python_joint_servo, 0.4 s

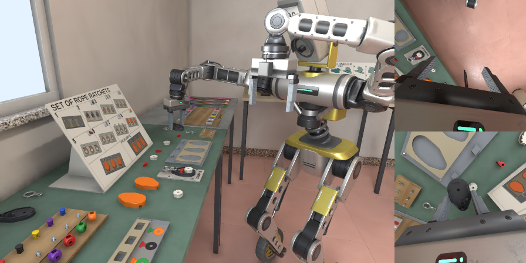R joints 114 74 -113 102 -88 91 114, 414 -410 88, 1 -9 -100, 100 4 1, 49. L joints 126 22 -102 80 -58 98 -124, 452 89 269, 0 0 -100, 0 100 0, 110. Torso joints 288. Base. Camera 1074 511 425, -62 -72 -31, -76 65 0
right.servo_j([1.996, 1.286, -1.965, 1.774, -1.537, 1.595, 1.992])
right.gripper.move(0.049)
left.servo_j([2.200, 0.385, -1.779, 1.389, -1.008, 1.719, -2.156])
left.gripper.move(0.110)
torso.move(0.288)
base.move(0.000, 0.000, 0.000)

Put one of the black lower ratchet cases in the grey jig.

right.servo_j([1.945, 1.077, -1.973, 1.937, -1.551, 1.480, 1.866])
right.gripper.move(0.043)
left.servo_j([2.199, 0.386, -1.779, 1.392, -1.009, 1.717, -2.155])
